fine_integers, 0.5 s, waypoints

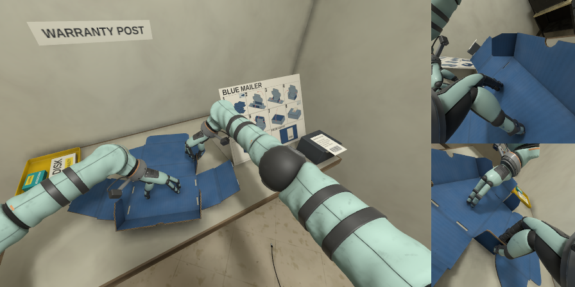R 656 -39 52, 0 0 -100, 8 100 0, 0, tips 13 32 105, 18 43 106, 3 45 105. L 540 81 13, 1 -2 -100, -9 100 -2, 81, tips 13 8 103, 18 -89 104, 4 -90 105. Base. Head -10 30. Camera 171 -15 520, 76 -15 -64, -18 -98 3
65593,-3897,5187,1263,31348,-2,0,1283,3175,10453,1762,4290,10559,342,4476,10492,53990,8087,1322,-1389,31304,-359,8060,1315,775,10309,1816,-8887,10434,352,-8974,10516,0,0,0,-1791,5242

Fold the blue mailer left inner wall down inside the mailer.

64473,-3920,6010,1198,29181,51,0,1475,4761,9801,1661,3078,10056,340,4055,10281,53891,8183,388,-1325,31411,25,6952,1297,470,10382,1808,-8884,10447,462,-8477,10692,9,16,-2,-1791,5242
